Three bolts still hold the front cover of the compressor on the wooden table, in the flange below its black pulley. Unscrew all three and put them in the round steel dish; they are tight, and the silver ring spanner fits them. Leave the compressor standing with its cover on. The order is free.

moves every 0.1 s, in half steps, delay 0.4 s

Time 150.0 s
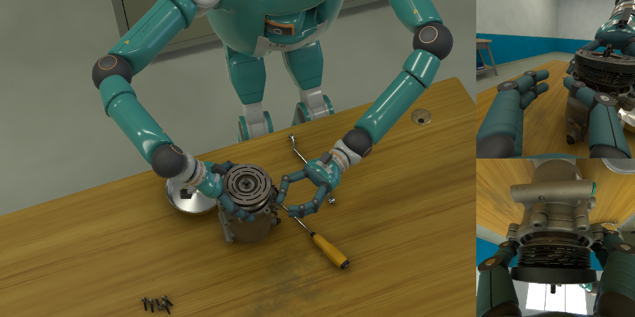C557 R482902482565575506483507598112t500435646i512568647m488561647e409863544 L510901474427500432432500573023t500521646i512482647m488482647e599867561

L486500435500498500500t500504501
L478498429t500502500
L472498466t500499500
L477498502t500498500
L483498523t500499500
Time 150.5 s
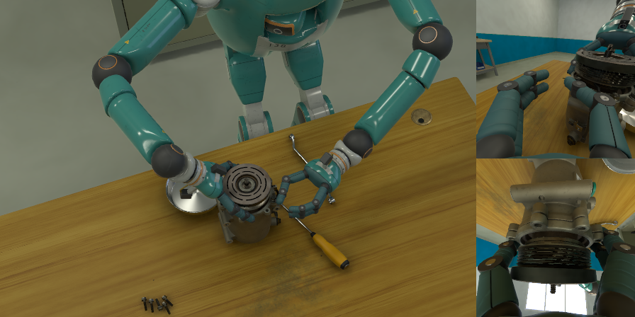C557 R482902482565576506483507598112t500435646i512567647m488561647e409863544 L509901472427500432432500573024t500523647i512482647m488482647e597867561

L485498535t500502500
L488498543t500505500e533500507
L489500545t500508501
L491500544t500511502
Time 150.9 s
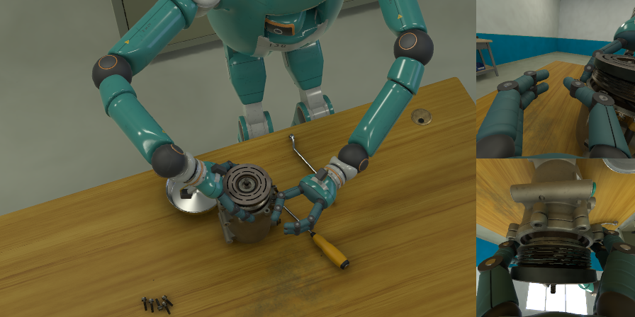C557 R482902482565576506484507598112t500435646i512568647m488561647e409863544 L506901463427500432432500573021t500519646i512482647m488482647e587869559

L502500533t500513503
L516500515t500515504
L514500480t500516504
L499498434t500513503e445504484
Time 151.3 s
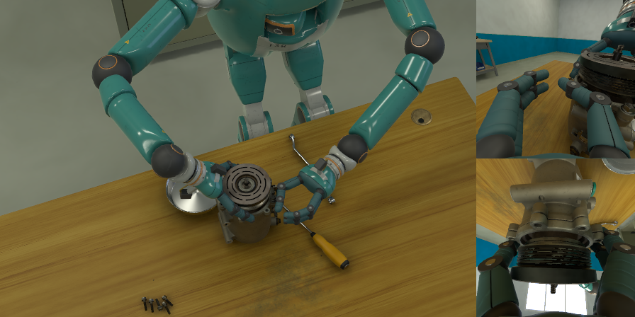C557 R482902482565576506483507598112t500435646i512568647m488561647e409863544 L507901470427500432432500573013t500512643i512482647m488482647e595869560

L481498426
L473496463t500502501
L477500502t500499500
L480498520t500499500
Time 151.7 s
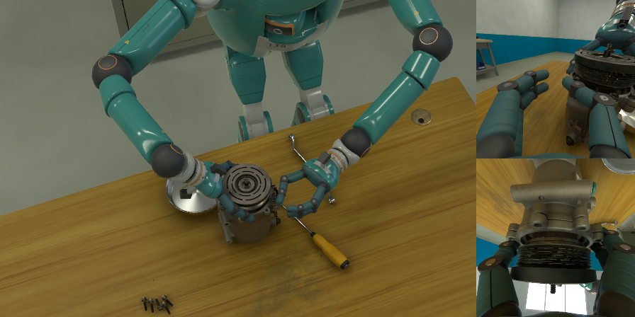C557 R482902482565576506483507598112t500435646i512568647m488561647e409864544 L509901472427500432432500573022t500521646i512482647m488482647e598869561

L484498532t500502500
Ri500482504m500473502 L486498543
L490498547
L491500546t500510502
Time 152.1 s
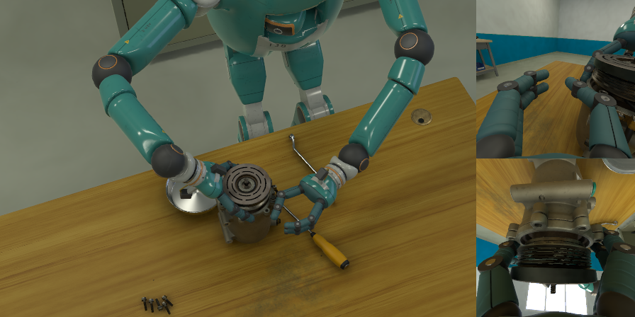C557 R482902482565576506483507598112t500435646i512568647m488561647e409863544 L506901463427500432432500573023t500522646i512482647m488482647e588869559

L498500535t500512503
L513500517t500514504
L515500484t500515504
L500500438t500513503e449500485
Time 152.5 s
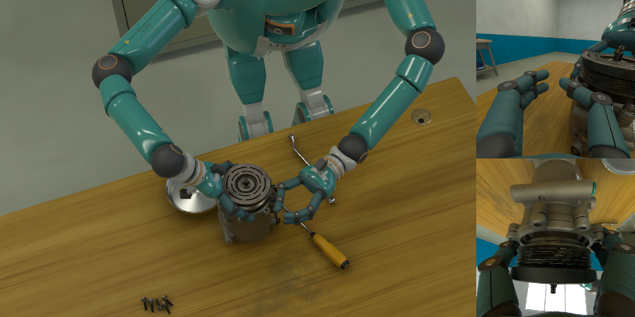C557 R482902482565576506483507598112t500435646i512568647m488561647e409863544 L507900470427500432432500573015t500514644i512482647m488482647e595870561

L482498423
L476496458t500503501
L478498498t500501500
L482498520t500499500
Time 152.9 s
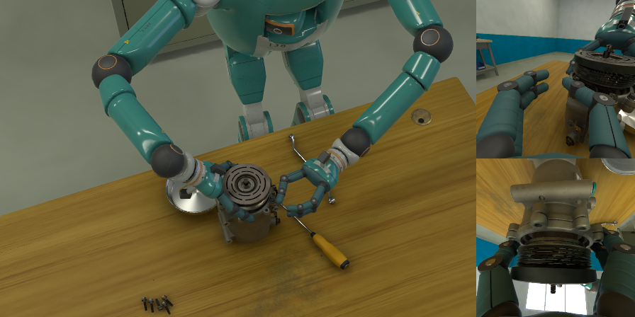C557 R482902482565576506483507598112t500435646i512568647m488561647e409863544 L509900473427500431431500573022t500521646i512482647m488482647e599870562

L484498532t500501500
L486498542
L490498547
L491500546
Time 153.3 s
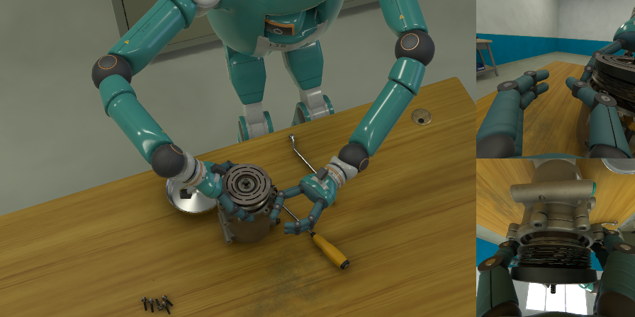C557 R482902482565576506483507598112t500435646i512568647m488561647e409863544 L506901463427500432432500573025t500523647i512482647m488482647e588870559

L496500536t500512503
L511500517t500513503
L515500488t500515504
L503500444t500514503
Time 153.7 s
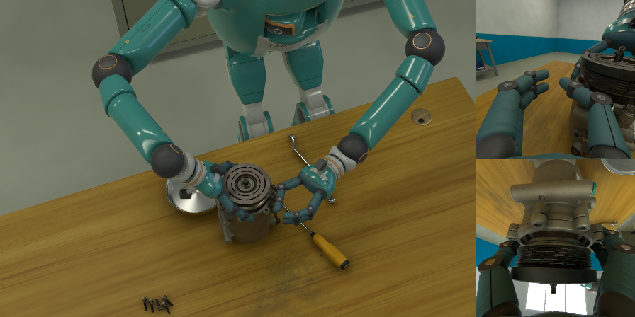C557 R482902482565576506483507598112t500435646i512568647m488561647e409863544 L507900470427500432432500573015t500514644i512482647m488482647e596871561

L486498422
L476498453t500504501
L476496494t500501500
L482500520t500499500
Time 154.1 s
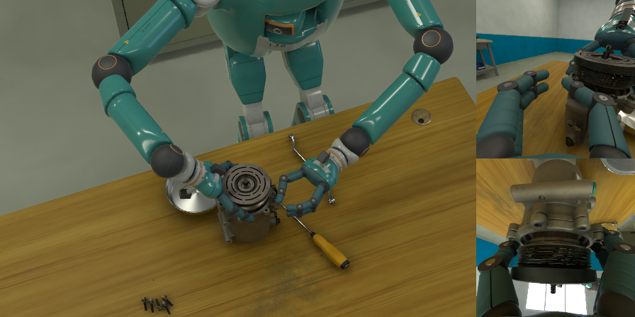C557 R482902482565576506483507598112t500435646i512568647m488561647e409863544 L509900473427500431431500573021t500520646i512482647m488482647e600872562

L483500530t500501500
L487500541t500503500e531514508
L488498547e536512510
L490500547t500509502e532512512
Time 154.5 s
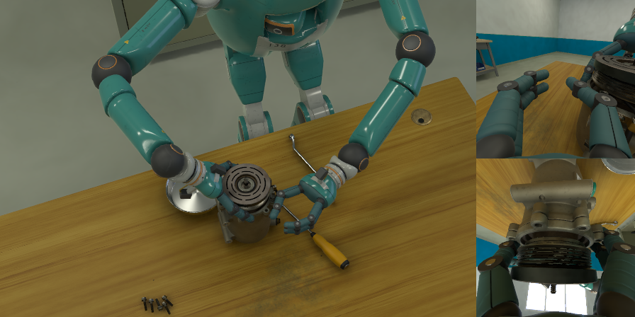C557 R482902482565576506483507598112t500435646i512568647m488561647e409863544 L506900463427500432432500573025t500524647i512482647m488482647e589872559

L497500537t500512503e528508511
L510500520t500514504e522502509
L519500506t500516504
L515500499t500514503
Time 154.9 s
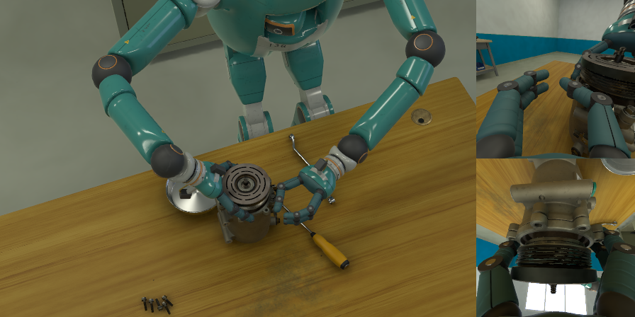C557 R482902482565576506483507598112t500435646i512568647m488561647e409863544 L507900470427500431431500573015t500514644i512482647m488482647e596873561

L506500500
hold
Lt500506502
Lt500505502
